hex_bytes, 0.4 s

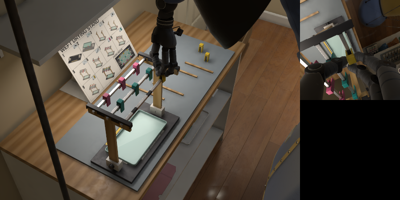R 44 963 1105, -6 97 -25, 53 -18 -83, 4, tips 0 -15 176, 15 18 178, -15 5 175. Base. Camera 1318, 0 71 70, 100 0 0

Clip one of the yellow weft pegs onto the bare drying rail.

81A7E587A800800800FFF8008008008007F17FE800800800800800800
